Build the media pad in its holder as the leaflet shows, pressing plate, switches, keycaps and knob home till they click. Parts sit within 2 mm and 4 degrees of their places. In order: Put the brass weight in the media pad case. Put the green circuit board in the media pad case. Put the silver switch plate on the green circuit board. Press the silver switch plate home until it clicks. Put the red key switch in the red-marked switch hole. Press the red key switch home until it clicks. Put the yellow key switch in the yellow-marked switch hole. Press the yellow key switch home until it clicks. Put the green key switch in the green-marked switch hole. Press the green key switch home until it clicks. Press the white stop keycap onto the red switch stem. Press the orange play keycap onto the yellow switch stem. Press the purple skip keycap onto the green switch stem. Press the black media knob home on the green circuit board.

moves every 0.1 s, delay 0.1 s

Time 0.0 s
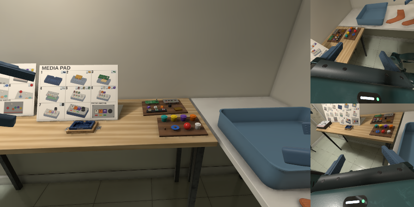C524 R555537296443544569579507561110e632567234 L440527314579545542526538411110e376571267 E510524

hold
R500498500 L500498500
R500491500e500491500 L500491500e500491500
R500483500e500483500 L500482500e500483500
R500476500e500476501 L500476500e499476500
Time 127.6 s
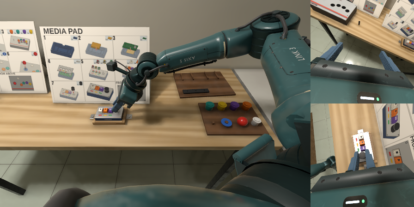C545 R462599343439579500500500600019e567533336 L371565270482564574597500524110e390580175 E471545

R499501502
R500502501
hold
R500501500
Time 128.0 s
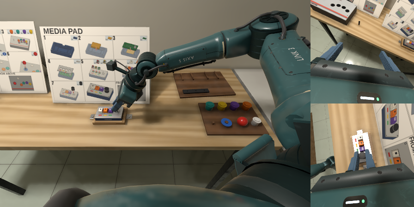C545 R461599344439579500500500600019e566533336 L371565270482564574597500524110e390581175 E471545

R500502500
R500503500
R500504500
R500504500
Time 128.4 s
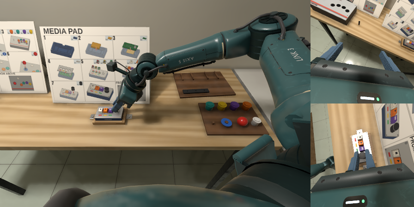C545 R461600344439579500500500600019e566534336 L371565270482564574597500524110e390581175 E471545

hold
hold
hold
R500503500
R500506500
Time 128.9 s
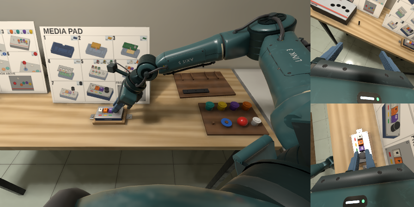C545 R461601344439579500500500600019e566534337 L371565270482564574597500524110e390581175 E471545

R500509500
R500509500
R500509499
R501511499
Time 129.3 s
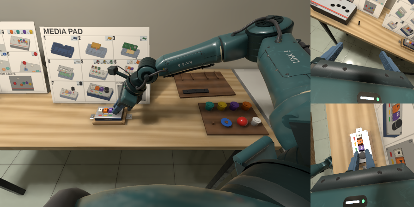C545 R461603345439579500500500600019e565536337 L371565270481564574597500524110e390581175 E471545

R501512499
R501511500
R500506500
R500501500
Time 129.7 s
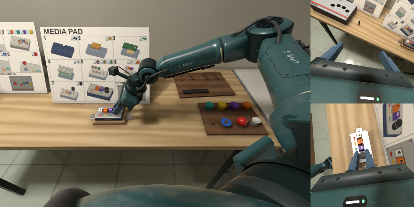C545 R461604345438579500500499600019e566536337 L371565270481564574597500524110e390581175 E471545

R500500500
hold
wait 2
R500500500500500500511
hold
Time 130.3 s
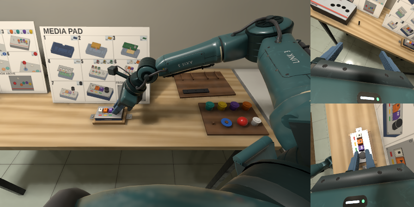C545 R461603344439579500500500600019e565536337 L371565270482564574597500524110e390580175 E471545

hold
hold
R500496500e499494500
R500488500
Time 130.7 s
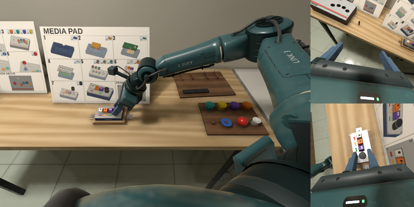C545 R461603344439579500500500600030e565535337 L371565270482564574597500524110e390580175 E471545

R500474499
R501461499
R502451497
R503448492
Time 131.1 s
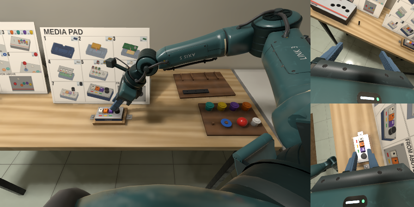C545 R461594344439579500500500600030e567531336 L371566270482564574597500524110e390581175 E471545

R506451486
R511457478e514479491
R512470475
R510485479
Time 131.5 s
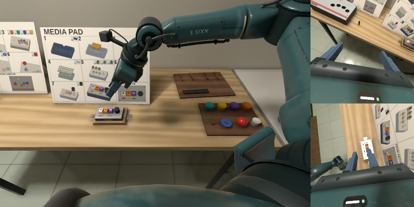C545 R464574338439579500500500600030e573523333 L371565270482564574597500524110e390581175 E471545

R506496486
hold
hold
hold
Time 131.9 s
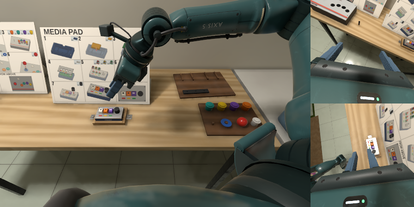C545 R467570332439579500500500600030e576521331 L371565270482564574597500524110e390581175 E471545

hold
hold
hold
hold
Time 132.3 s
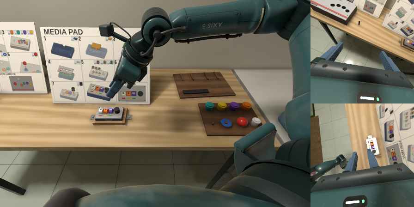C545 R467570332439579500500500600030e576521331 L371565270482564574597500524110e390581175 E471545

hold
hold
hold
hold
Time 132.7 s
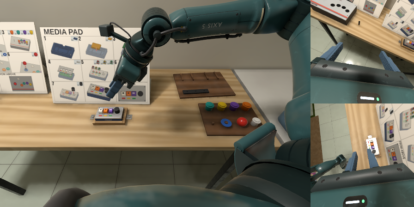C545 R467570332439579500500500600030e576521331 L371565270482564574597500524110e390581175 E471545

done
